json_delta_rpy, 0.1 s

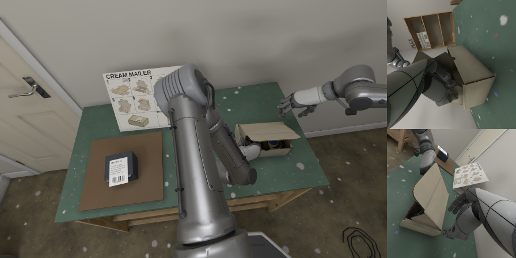R 628 -133 186, 13 0 -99, 20 98 3, 46, tips 13 19 134, 25 81 136, 7 82 135, -11 82 131. L 572 52 102, 89 -6 -45, 4 100 -6, 0, tips 16 -36 134, 24 -50 134, 3 -50 134, -11 -51 131. Base. Camera 184 251 823, 54 3 -84, -4 -100 -6

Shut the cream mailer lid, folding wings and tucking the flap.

{"right": {"position": {"x": -0.2, "y": 24.0, "z": -5.6}, "rotation": {"roll": 0.1, "pitch": 1.9, "yaw": 0.2}}, "left": {"middle": {"middle_x": -0.5, "middle_y": 0.3, "middle_z": -1.0}}}
